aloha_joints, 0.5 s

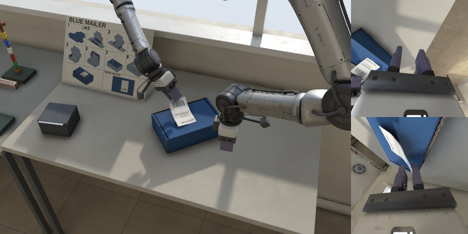R joints -24 36 -58 99 40 -35 43, -7 -97 914, -18 58 -79, -21 -81 -55, 15. L joints 18 49 -102 117 11 -67 26, 107 209 963, 0 0 -100, 92 39 0, 34. Torso joints 694. Base. Camera 776 563 1778, -55 -47 -69, -63 77 -2
[0.322, 0.847, -1.773, 2.038, 0.185, -1.168, 0.459, 0.36, -0.421, 0.631, -1.006, 1.733, 0.704, -0.613, 0.750, 0.16, 0.694, 0.000, 0.000, 0.000]

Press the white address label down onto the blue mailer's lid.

[0.322, 0.847, -1.772, 2.039, 0.184, -1.168, 0.459, 0.36, -0.615, 0.212, -0.762, 1.758, -0.166, -1.094, 1.213, 0.16, 0.694, 0.000, 0.000, 0.000]
